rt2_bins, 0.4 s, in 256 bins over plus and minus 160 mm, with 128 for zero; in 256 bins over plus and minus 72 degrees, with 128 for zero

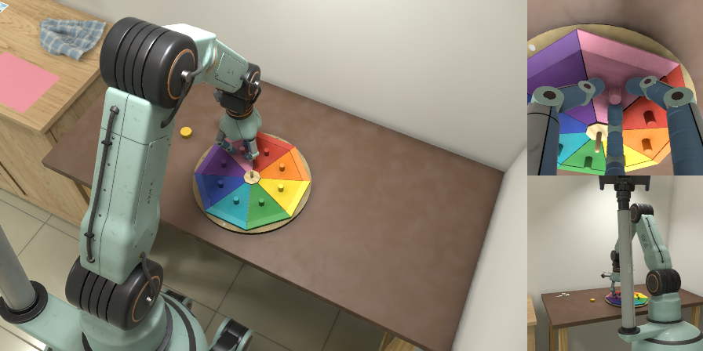R 418 16 35, 1 1 -100, 54 -84 0, 27, tips 0 -22 147, 19 11 147, -18 11 147. Base. Camera -188 -351 1025, 48 24 -84, 45 -89 0

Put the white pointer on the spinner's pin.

0 129 130 147 128 128 129 187 128 126 128 130 129 128 126 129 128 128 128 128
